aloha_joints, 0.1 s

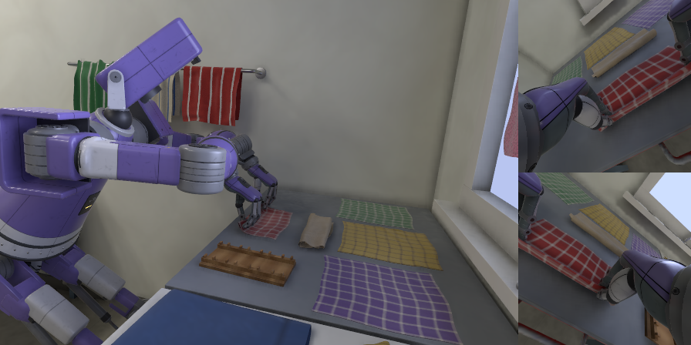R joints 125 4 -93 109 -127 102 -69, 468 98 807, 0 0 -100, 99 -14 0, 0, tips 15 37 125, 22 50 126, 5 50 126, -13 47 122. L joints 71 75 -34 126 59 -69 38, 496 281 806, 0 0 -100, -99 15 0, 0, tips 16 -38 125, 21 -51 126, 3 -46 125, -12 -47 122. Torso joints 259. Base. Camera 593 -818 1157, -11 97 -21, 99 12 6
[1.241, 1.307, -0.587, 2.207, 1.024, -1.201, 0.666, 0.00, 0.016, -0.038, 0.125, 0.021, -0.051, 0.126, 0.003, -0.046, 0.125, -0.012, -0.047, 0.122, 2.185, 0.071, -1.632, 1.903, -2.214, 1.773, -1.212, 0.00, 0.015, 0.037, 0.125, 0.022, 0.050, 0.126, 0.005, 0.050, 0.126, -0.013, 0.047, 0.122, 0.259, 0.000, 0.000, 0.000]

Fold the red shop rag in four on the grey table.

[1.212, 1.342, -0.583, 2.228, 1.027, -1.170, 0.680, 0.00, 0.019, -0.071, 0.110, 0.019, -0.031, 0.117, 0.005, -0.039, 0.120, -0.012, -0.047, 0.122, 2.179, 0.065, -1.637, 1.920, -2.215, 1.784, -1.192, 0.00, 0.018, 0.068, 0.111, 0.019, 0.032, 0.117, 0.005, 0.042, 0.121, -0.013, 0.048, 0.122, 0.259, 0.000, 0.000, 0.000]
